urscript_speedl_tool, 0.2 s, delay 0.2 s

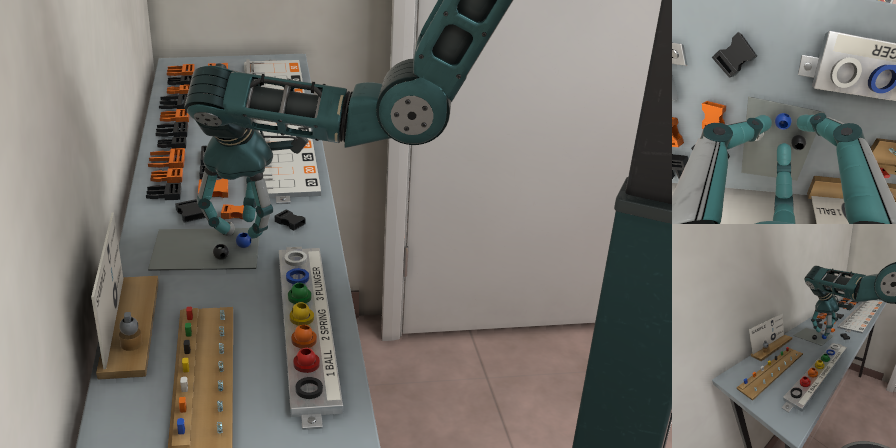R -141 690 1169, 0 100 0, -28 0 -96, 36, tips 0 -26 153, 23 13 153, -23 13 153. Base. Camera 738, 0 51 86, 100 0 0

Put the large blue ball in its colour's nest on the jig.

speedl(in_tool([0.000, -0.002, 0.084, 0.00, 0.00, 0.00]), a=5)
rq_move(217)
set_thumb([0.000, 0.017, -0.002])
set_index([-0.014, -0.006, -0.002])
set_middle([0.011, -0.006, -0.002])
set_base([0.000, 0.000, 0.00])
